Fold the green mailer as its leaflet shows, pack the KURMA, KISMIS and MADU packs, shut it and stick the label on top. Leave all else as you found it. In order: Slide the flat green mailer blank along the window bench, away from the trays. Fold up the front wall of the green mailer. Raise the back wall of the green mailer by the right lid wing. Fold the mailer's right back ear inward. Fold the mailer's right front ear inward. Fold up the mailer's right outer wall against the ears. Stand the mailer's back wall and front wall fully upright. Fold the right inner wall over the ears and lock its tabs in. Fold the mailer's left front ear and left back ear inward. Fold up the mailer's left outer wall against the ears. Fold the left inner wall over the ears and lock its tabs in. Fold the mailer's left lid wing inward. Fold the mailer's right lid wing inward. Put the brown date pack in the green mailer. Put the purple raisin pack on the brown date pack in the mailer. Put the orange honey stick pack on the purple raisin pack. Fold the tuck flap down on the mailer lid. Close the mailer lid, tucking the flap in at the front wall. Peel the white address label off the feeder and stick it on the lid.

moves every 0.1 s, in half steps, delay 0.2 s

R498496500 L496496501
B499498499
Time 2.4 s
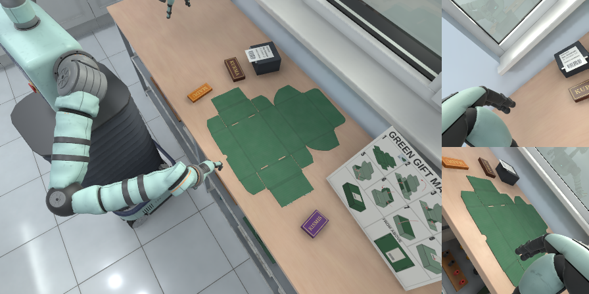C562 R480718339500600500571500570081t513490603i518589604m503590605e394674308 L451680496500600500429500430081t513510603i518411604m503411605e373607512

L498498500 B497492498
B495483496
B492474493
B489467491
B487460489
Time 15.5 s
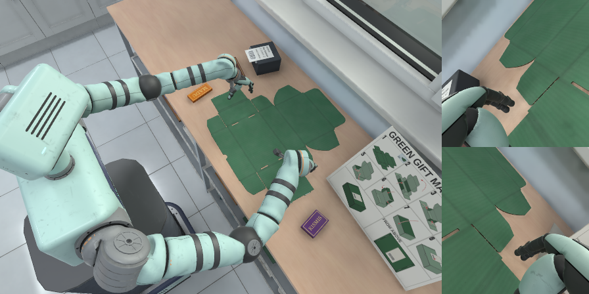C562 R562747353486599493587516547081t512489603i517587605m503590605e507694282 L512747445486599492413484453081t513517600i518409603m503409604e428694413

R484504491 L482504491t500486503i500513503m500508501
R478498488 L473502486t501471503i499522504m500514501
R478498488 L473500485t501464502i499524503m500517502
R479498487 L473500486t501478501i500514501m500512501
R475498484 L469500483t500520499i501476495m500489500
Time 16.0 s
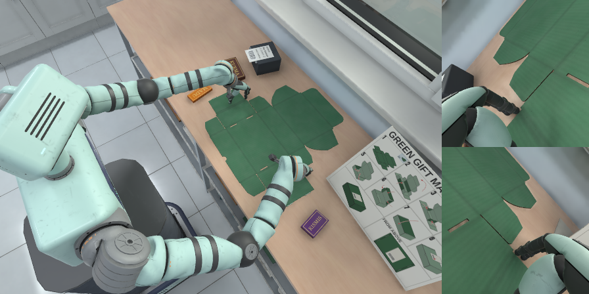C562 R558751351487599493587515547081t512489603i518587605m503590605e505698280 L508751443487599493413485453060t513496605i517429608m503417605e424698413

R468498479498498500500m500499500 L461500476498498502500i501472495m500483498
R463498476m500498501 L454500472t499525498m501483498
R461498476500498502500i500502499 L452500472498498502500i500492498m501490498
R461498474500498502500 L452500470m501497500
R459498473 L450500468498498502500m500501500
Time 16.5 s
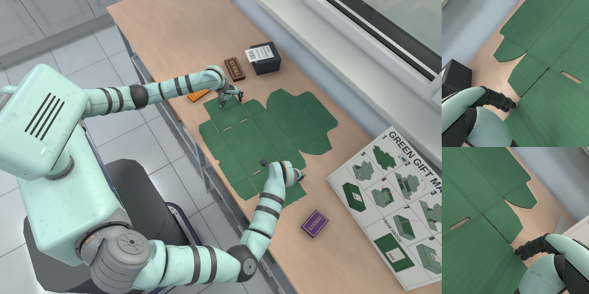C562 R551751345487599492586515548081t512489603i518588605m503590605e504702271 L499752438487599493414485452081t513508604i518411604m503405604e414707414

R459498473498498500500 L448498469m500504501
R459498473498496500500i501504499m500498500 L448498469498498502500i500501500m500506501e455522500
R459498475m500499500 L450500470498496502500m500506501
R461498474500498502500 L452500472m500506501
R463498476i500501500 L455500474498498502500i500498499
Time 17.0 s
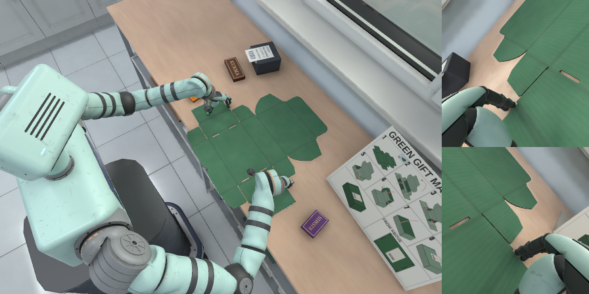C562 R540751338488599492585514550081t512489603i518588605m503589605e501705260 L486752429487599493415485450081t513510603i518412605m504406604e400716413

R466498480 L459500475m500505502
R471498483498498502500m501500500 L464500478i501496499
R475498484m501500500 L468500481498498502500
R479498485m501500500 L473500485i501496498m500504501
R482498489500498500500m500499500 L477500486
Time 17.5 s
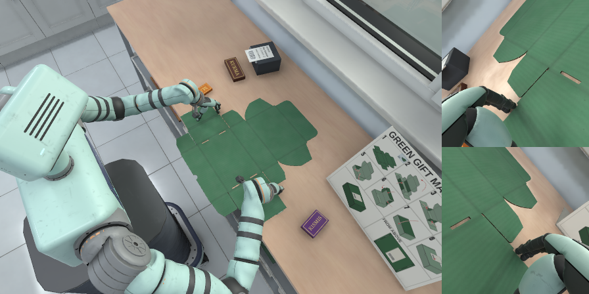C562 R531751332487599492584515552081t512489603i518589604m504590605e498707252 L476751422488599492416486448081t513510603i518412605m504409605e390721411

R487498494m499499500 L482500491i500499500
R493496497 L489498494
R500484500 L498488500
R505474503500502502500 L506476501498502500500
R495474497508510511500 L517474479500514498500i500501500m500499500
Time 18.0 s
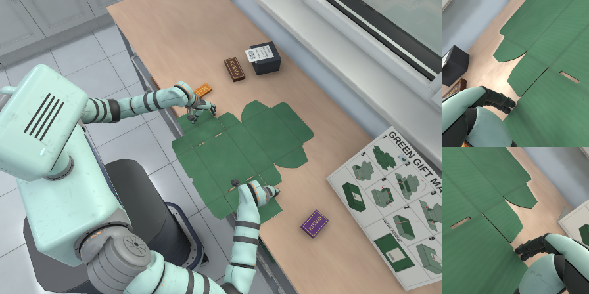C562 R528751330487599492584515552081t512489603i518590604m503590605e497707248 L472751420487599492416485448081t513510603i518411604m504411606e386722409

R479478487516518520500 L524478455501528496500m500498499
R474482482518520521500 L527480444501534494500
R474482482520520523500 L528480442501536494500
R475480484520522523500 L529482444501536494500m500499500
R475482484518522523500 L527486444499534494500
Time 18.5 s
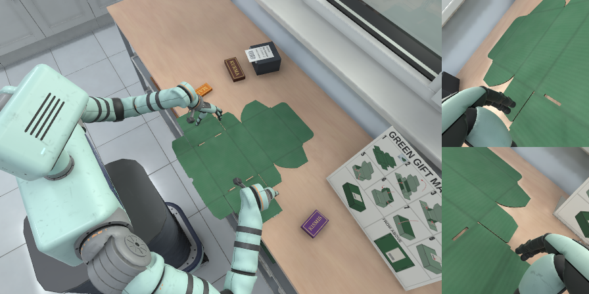C562 R524745328473596506588522543081t512489603i518590604m503589605e496706244 L478746411489599495406488467081t513510603i518411604m504411605e390721410

R474482482518520523500 L527488444499534494500
R474482482518520523500 L526492442499534494500
R474484482518520523500 L527500436499534492500
R476484482518522523500 L530508428499532492500
R474484482520522523500 L529514426501530494500
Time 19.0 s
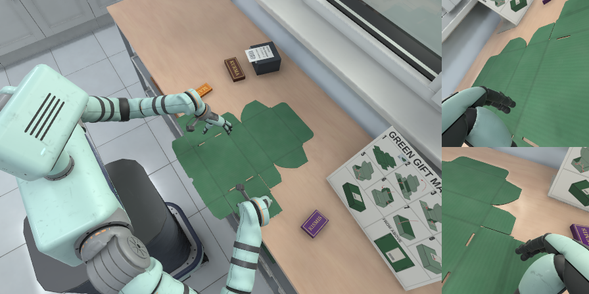C562 R517741324456585530589535530081t512489603i518590604m503589605e491705235 L487743395493600498400493500081t513510603i518411604m504410605e397720409

R474488482520520523500 L527520426501530494500
R473488483518520523500 L527522426499530494500
R468488481518520523500 L527520432499528494500
R464492478518520523500 L515510459499518496500
R461494476518520523500
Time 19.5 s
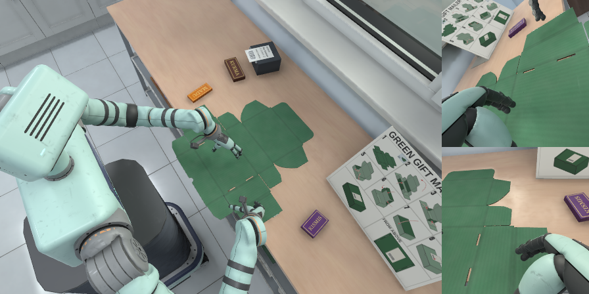C562 R510737320448566554584550520081t512489603i518590604m503589605e483706225 L496749374499600500404499529081t513510603i518411604m504410605e405720403

R459496477520522523500
R457498477520522523500
R459498477518520523500
R461500476518520523500
R461500476520520523500e425510479
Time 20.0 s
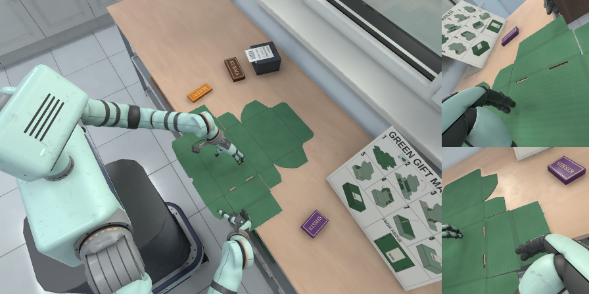C562 R499735314449542575575565514081t512489603i518590604m503589605e468707214 L498750371500600500406500534081t513510603i518411604m504410605e408720401

R459500477520520523500e422508483
R457500477518520523500e422502485
R459500477518520523500
R459500477518520523500
R461500476518520521500
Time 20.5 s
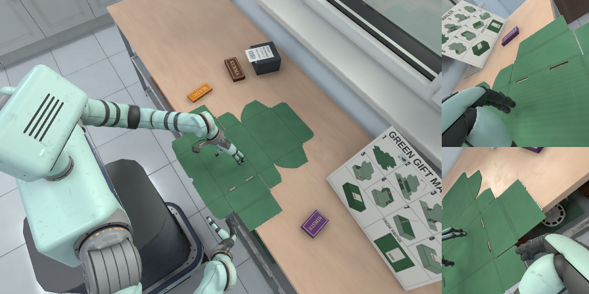C562 R489735307459516590561578513081t512489603i518590604m503589605e447709208 L498750371500600500406500534081t513510603i518411604m504410605e408720401

R477500486510512512500
hold
hold
R498498500500500500500
hold
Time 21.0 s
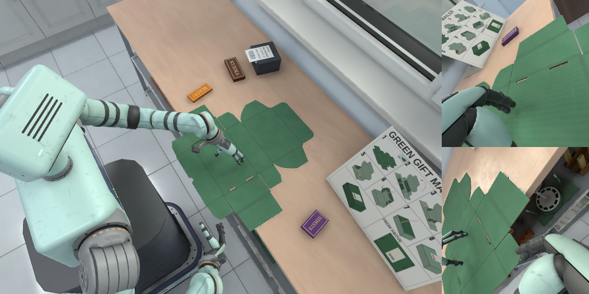C562 R483735304469502595552584515081t512489603i518590604m503589605e432707206 L497750371500600500406500534081t513510603i518411604m504410605e408720401

hold
hold
L496496501
R496496501 L496494501
hold
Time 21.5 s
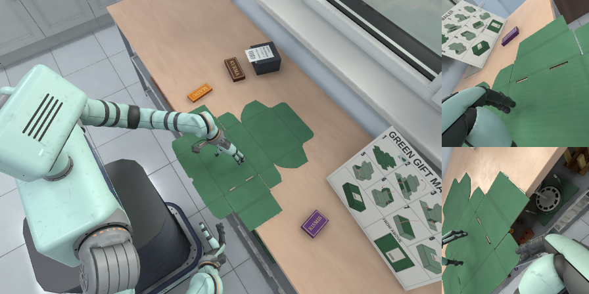C562 R483735303469502595552584515081t512489603i518590604m503589605e432707206 L497750371500600500406500534081t513510603i518411604m504410605e408720401

hold
hold
R486526511 L498506500t500498501i500502501m500503500
R471556521e469534532 L498514500
R464562529e464538539 L498514500
R466554537500500500500e471534540 L498512502
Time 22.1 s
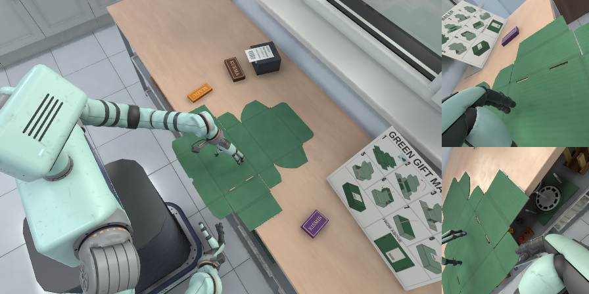C562 R482738304469502595552584515081t512489603i518590604m503589605e431708207 L497751371500600500406500534081t513510603i518412604m504411605e407720401

R469532552e481534544 L496512503
R471510566e486538549 L496514501
R475498574e487540553 L498514502
R478490571e487534553 L498514502
R488470545e491520532
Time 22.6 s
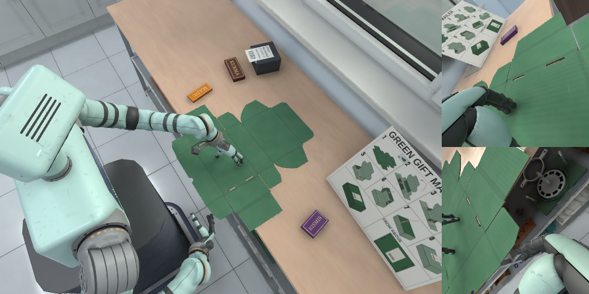C562 R473750317469501595552584516081t512489603i518590604m503589605e423718219 L497753371502600499406502534081t512508604i518413605m503413604e406721400

R497450519i500499500e502508510 Lm499501502
R505442515e512508508
R510442525i501497501e520514519 Lt501499500
R514448534i502496502e530522529 Lm500500502
R520454541i502495502e539526534
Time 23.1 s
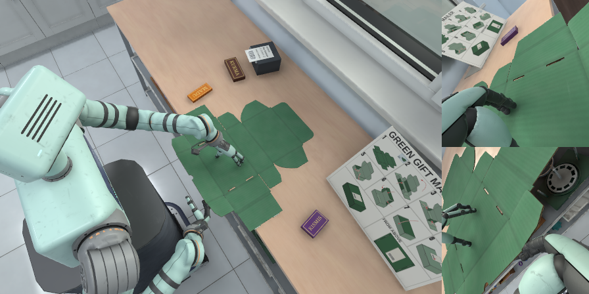C562 R470741328469502595552584515081t512489603i517592603m503589605e422724227 L497753371502600499406502534081t512509604i518413605m503413604e406721400

R525460546i502494502 Lt502498501
R530466545
R540476542i503495502 Lt502498501
R547488538
R551500534i504498501 Lm500501502
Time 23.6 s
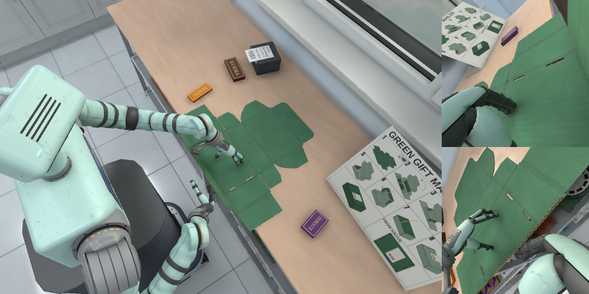C562 R476730338469502595552584515081t512489603i516589604m503589605e433730237 L497753371502600499406502534081t512509604i518413605m503413605e406721400

R548506530i505499500
R532504519
R511498506 Lm501501502
R498486488
R493476475i503501500 Lm501502502
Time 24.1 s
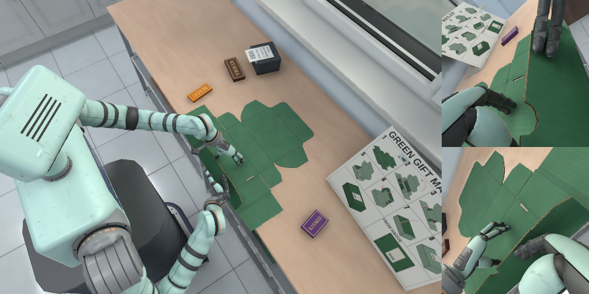C562 R487730346469502595552584515081t512489603i517585605m503589605e445733244 L497753371503600499406503534081t513508604i518413605m503412605e406721400

R501470469i501500500
R511466472
R518466474i498502500m501501500e521492482 Lm501503501
R516466477i498504499e520492484 Lt501500500
R512480486i498504499
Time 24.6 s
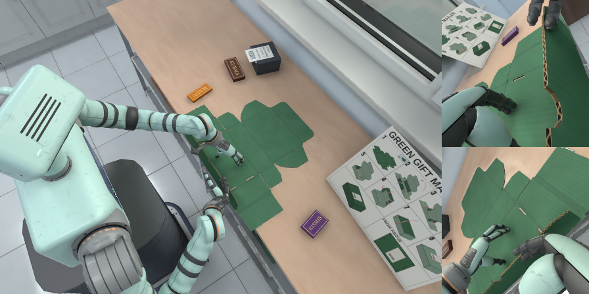C562 R487724340469502595552584515081t512489603i520584605m502588605e447731239 L497753371503600499406503534081t513507604i518413605m503412606e406721400

hold
R500496500
hold
Lm500503501
R508500501 L496510501t501501500i500498500m500502502
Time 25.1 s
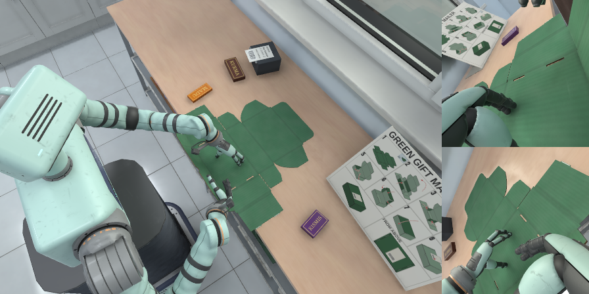C562 R489720337469502595552584515081t512489603i518589604m503589605e450730237 L497753371503600499406503534081t513508604i518413605m504412605e406721400

R545504500500494498500 L494492501
R583508499502488498500 L490474502501496506500t501502499m501502501
R599508499502486498500e579478510 L482472501500484502500m501501500
R601506496501488496500e577478521 L470484501500474502500t499500500m500498499
R599504497501488494500e574478525 L464494500500470502500
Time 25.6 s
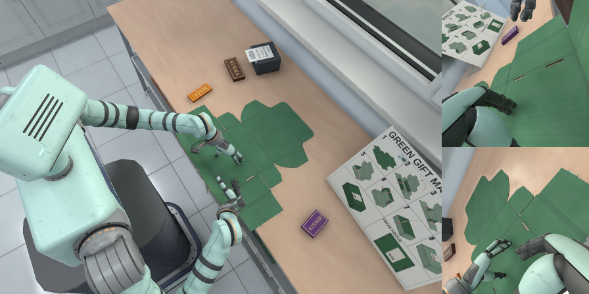C562 R499721337464502593552583518081t512489603i518589604m504589605e459728237 L496751371500600500406501533081t514509604i518413605m504414607e406721401

R598508501501488496500e573476534 L462498501500468500500
R597516507499488496500e569476545 L462498503500468500500
R596526513499490496500e563478558 L466498504500470500500
R591538520499492496500 L480498502500482500500
R586546527499494496500
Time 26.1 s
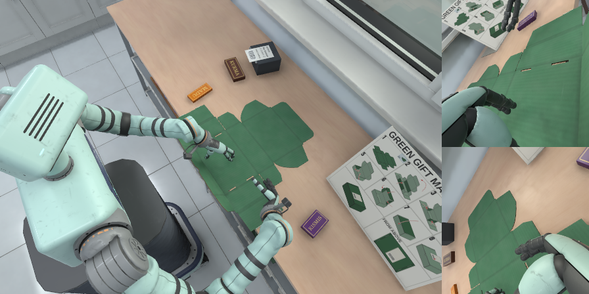C562 R527725338452502588552581527081t512489603i518589604m504589605e480721246 L487749372500600500400500505081t513509604i518413605m504412606e397727396

R583548530500494498500 L498498500
R574544529498494498500
R542526519
R507508507498500498500
hold
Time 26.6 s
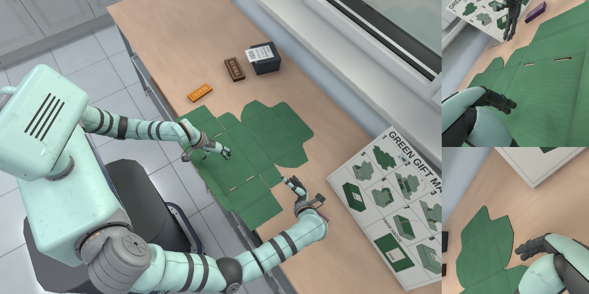C562 R552737344445501584551580532081t512489603i518589604m504589605e496711268 L485749372500600500400500497081t513509604i518413605m504412606e395728394

hold
hold
hold
R498498502 L498500500
R498498502 L498500500
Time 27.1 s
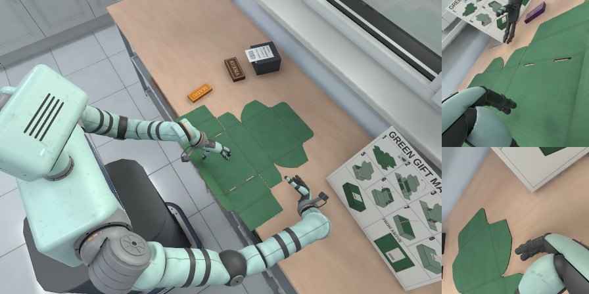C562 R553738345445502583551580532081t512489603i518589604m504589605e498710270 L485749372500600500400500497081t513509604i518413605m504412606e395728394

hold
hold
R498498500 L500504500502500498500t500502499i500497499m500498499
R498500502 L500510498503500495500
R496502503 L498512498503498495500
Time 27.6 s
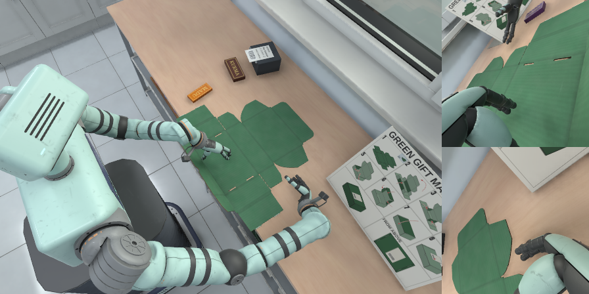C562 R553738345445502583551580531081t512489603i518589604m504589605e498709270 L485749372500600500400500497081t513509604i518413605m504412606e395728394

R496500503 L498512498503498493500t500501500
R496500503 L495506497506500489500
R496500503 L493502497511500482500
R496500503500498498500 L494502499514500477500
R495500507 L492502499514500477500
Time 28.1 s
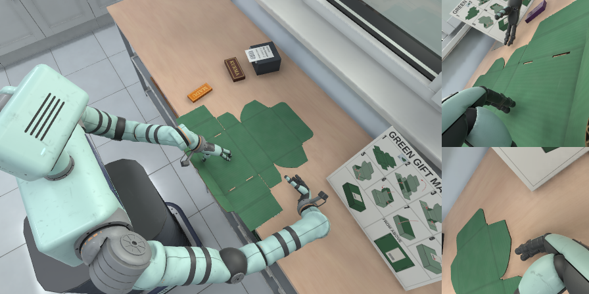C562 R553740346445502584551580531081t512489603i518589604m504589605e498709271 L486752371508600505400508496081t512511603i518410604m504410605e392729394

R483498527 L494502499509500484500
R470498548
R465498555 Lt502499500
R465498555
R463498555
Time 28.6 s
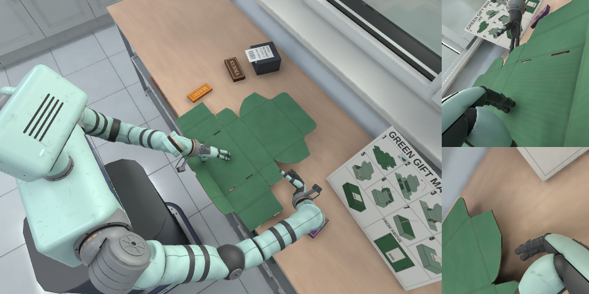C562 R549740353444503583551580532081t512489603i518589604m504589605e496710273 L485752371521597513402521498081t512512603i518410604m504409605e387730393

R464496549502502500500 L498504502500500500500
R468486524509504492500 L500504502495500507500
R471474497517506483500 L503508504488500514500t502499501m499501501
R473468485522508478500 L503510504487500519500
R473468483524508477500 L503510504487500521500
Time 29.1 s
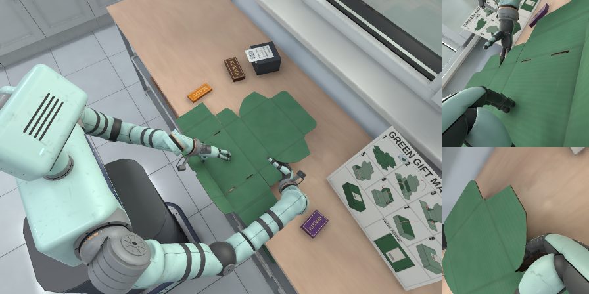C562 R540739364446501584555576534081t512489603i518590604m504589605e491716276 L485752371516598510401517497081t512512603i518410604m504409604e388730393

R468472481524506477500i500498501 L503512504486500523500m500502501
R468472481524504475500i500497501e445534487 L503514504488500522500t502499500
R466474480524502473500 L500512502493498516500
R464480480522500474500i501496501
R462484478519500472500i501496501 Lt499500500m500502502
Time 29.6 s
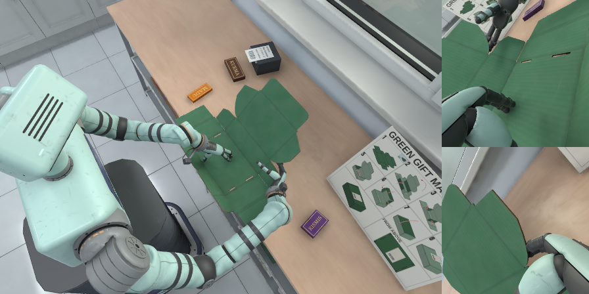C562 R532731359451494587573552545081t512489603i517591603m503590605e477726268 L486753371500600499400500497081t514511603i518410604m503410604e395729393

R457488477519500472500e452518484 Lt498501500m500502503
R457494475519500472500i502496501e457514477
R457498475519500472500e459512477
R457504475517500473500m500499500e460512481
R457508477517498471500i501497501e463510484
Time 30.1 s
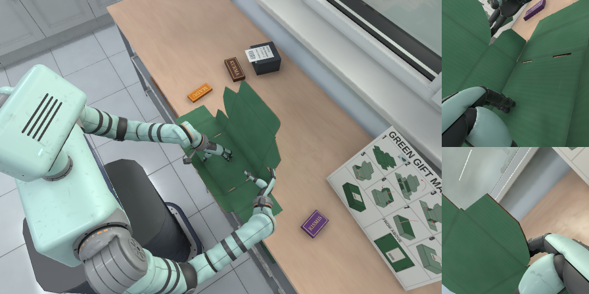C562 R521728352450491586583522551081t512489603i517589604m503590605e463732264 L486753371501600499400501496081t513511603i518410604m503409605e395729393

R459514477517498471500i501495501e465508488
R460518479519498470500i500494502m500498501e468506491
R460522479519498470500i500493502e471504497
R466524480515498473500i500492503m500498501e472504503
R480514489509500484500e485502507
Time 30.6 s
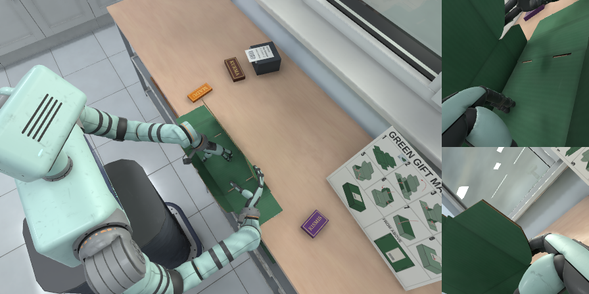C562 R510733345447490584585490552081t512489603i519585605m503590605e452735259 L486753371501600499400501496081t513511603i518410604m503409605e395729393

R491504497i499493501 Lm500503502
Ri499496500m500501499 L498514502
hold
Ri499498500
hold
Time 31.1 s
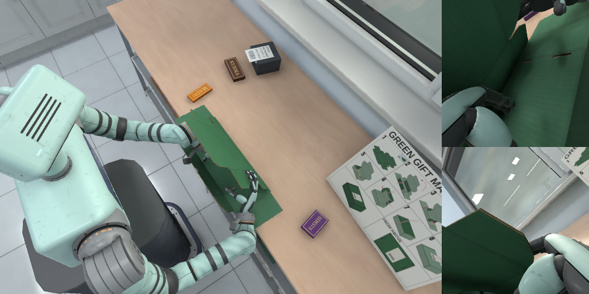C562 R506735343446490584583478551081t512489603i518580606m503589605e448735260 L486753371501600499400501496081t513511603i518410604m503409605e395728393

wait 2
Ri499497500
hold
Ri499496501
Lm500504502
Ri499495501
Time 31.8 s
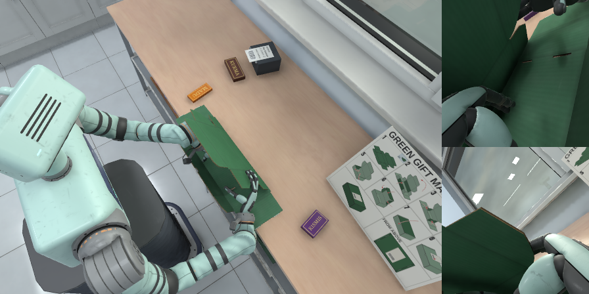C562 R506735343446490583583478551081t512489603i518580606m503590605e448735260 L486753371501600499400501496081t513511603i518410604m504409605e395729393

hold
hold
hold
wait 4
R502496502498500502500
R518486511492500514500e523496484
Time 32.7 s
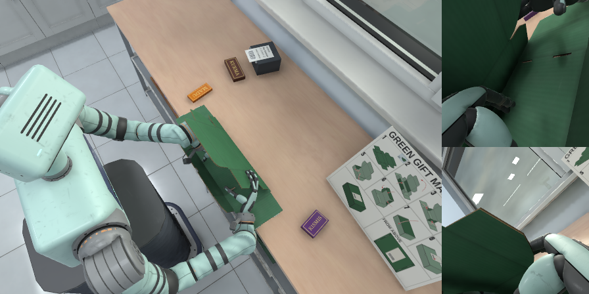C562 R506735343446490584583478551081t512489603i517579606m503590605e448735260 L486753371501600499400501496081t513511603i518410604m504409605e395729393

R532476521484500525500
R541474523481500530500
R545474523481500532500i499499500 Lm499505502
R545480523481500532500
R546484516481500528500i499500500
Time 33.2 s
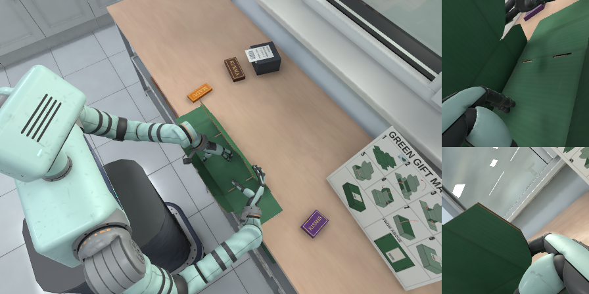C562 R513731347447490584585500553081t512489603i517577607m503590605e456733256 L486753371501600499400501496081t513511603i518410604m504409605e395729393

R544490496477500510500i500501500
R541494478474498490500i501501500
R537496467474496480500i501501500
R535498459475496476500i501501500
R535498455475496474500
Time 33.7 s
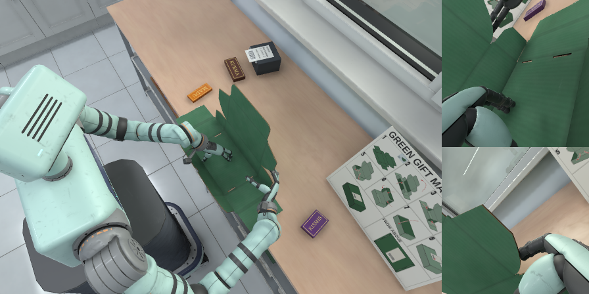C562 R525729346447504585584519551081t512489603i517578606m503590605e473726249 L486753371501600499400501496081t513511603i518410604m503410605e395729393

R533498460475496474500i501507499 Lm500504502
R529506470475496474500i500509498
R527512481475496474500i500508498
R523520494475496472500
R519526505475496472500
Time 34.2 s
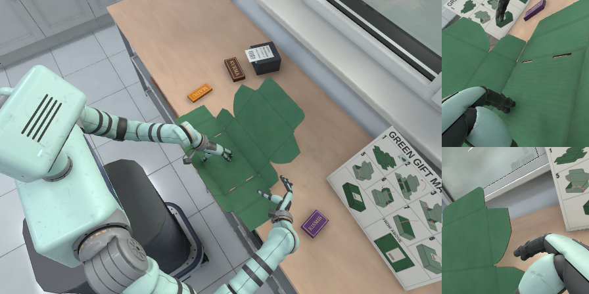C562 R535731336449536578585510551081t512489603i518586605m503590605e482717241 L486753371501600499400501496081t513511603i518410604m503410605e395729393

R518530509475498474500
R516526509477498476500
R509516506487498484500
hold
hold
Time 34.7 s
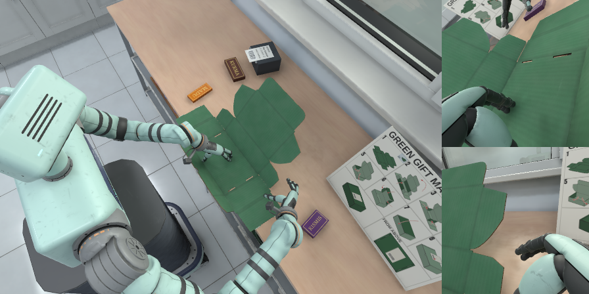C562 R540739336459563566585500553081t512489603i518589604m503590605e487714243 L486753371501600499400501496081t513511603i518410604m503410605e395729393

R498496500
R496502501
R489528504
R481550509
R471542530
R463522545e482522526
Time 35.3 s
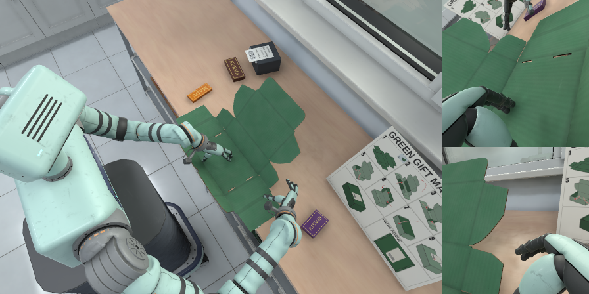C562 R540743337459564565585500553081t512489603i518589604m503590605e486715244 L486753371501600499400501496081t513511603i518410604m503410605e395729393

R455506522e478518502
R450492493e473510472
R450476482500498500500e475502462 Lm500503502
R453466486e480498467
R453464498i501500500e482500477
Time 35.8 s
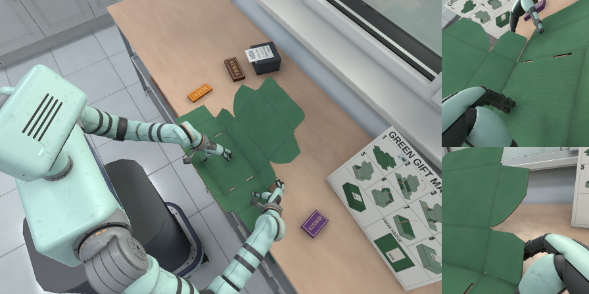C562 R529748341460564565585500553081t512489603i517589604m503590605e480720244 L486753371501600499400501496081t513511603i518410604m504410605e395729393

R453466512e486504490
R454472526e487510504
R456478536e489516518
R464488547
R471498554
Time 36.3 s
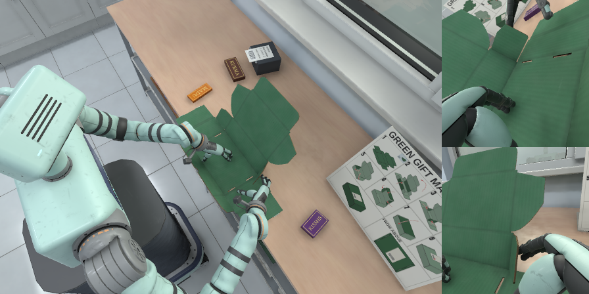C562 R516740342459564565585500553081t512489603i517590604m503590605e475721240 L486753371501600499400501496081t513511603i518410604m503410605e395729393

R482508556
R489516553i501499500
R496510533
Ri500499500
hold
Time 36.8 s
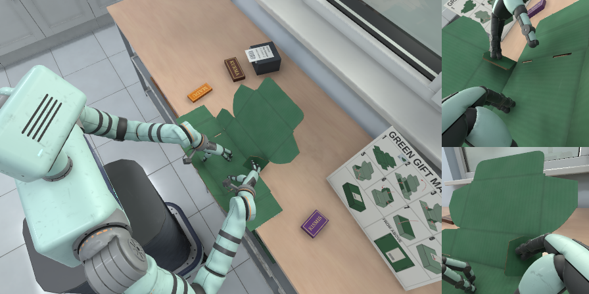C562 R509741356459564565584500554081t512489603i518589604m503590605e473726251 L486753371501600499400501496081t513511603i518410604m504410605e395729393

R499496494i499501500
R494490467m500500501
R489486437
R495488424
R506494422
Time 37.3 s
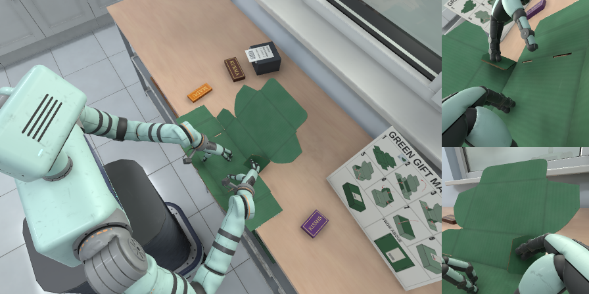C562 R508740354459564565585500553081t512489603i518590604m503590605e473726249 L486753371501600499400501496081t513511603i518410604m504410605e395729393

R514500420e488472433
R516502428
R509502458
R504500487
Lm500504502
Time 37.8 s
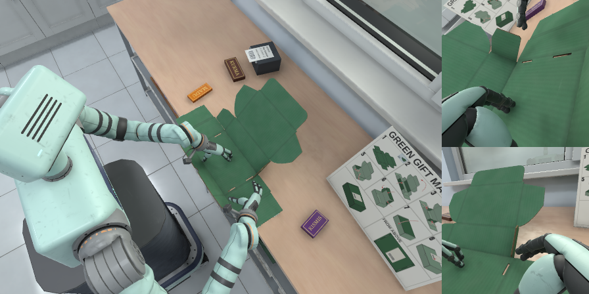C562 R510739332459564565585500553081t512489603i517590604m503590606e469719230 L486753371501600499400501496081t513511603i518410604m503410605e395729393

hold
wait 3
R502498502
hold
hold
hold
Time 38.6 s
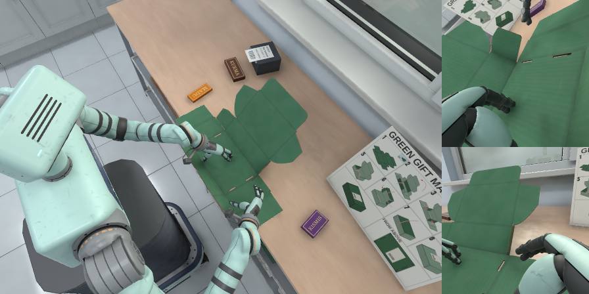C562 R511740330459564565584500554081t512489603i517590604m503590606e469718228 L486753371501600499400501496081t513511603i518410604m503410605e395729393

R497494470t500505501i500495501m500495499 L494474501t500502499i500498499m500502501
R493492440t500510501i500490501 L488436500497496509500
R486498431t500509501m500496500 L472424491501484504500m500498499e516496497
R476508433m500495500 L456434483502472500500e505496503
R466524447t500505501i500498501m500497501 L448444481502466498500m500497499e502500498
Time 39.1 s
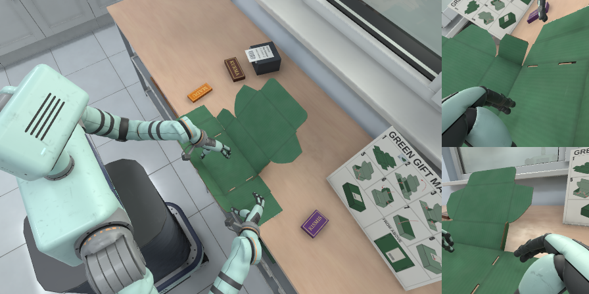C562 R511739322459564565585500553075t512496604i517582605m503585605e467715222 L484744371498600498400498493081t513512602i518411604m503412606e397729392

R463534462t500501500i501500500m500496500 L446454479502466500500m500498499e500504486
R474522480 L447476477502466500500e495510472
R491506495 L453496476500466500500e486514466
Rt500499500 L464526480500474500500e474512482
L475554486500484502500
